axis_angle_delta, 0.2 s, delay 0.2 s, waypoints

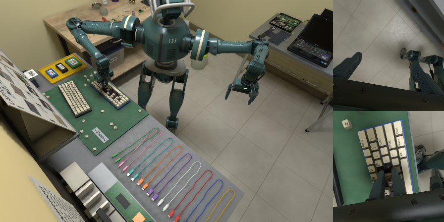R 262 -331 868, -9 -16 -98, -88 48 0, 15. L 322 472 1069, 0 0 -100, 0 -100 0, 110. Base. Camera 1074 210 1825, -60 -8 -80, -24 97 8

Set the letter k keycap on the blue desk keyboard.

right position: 0.0 0.0 -1.0; rotation: -0.28 0.95 -0.16 0.1; gripper: 1.1
left position: 0.0 0.0 0.0
base: 0.0 0.0 0.0
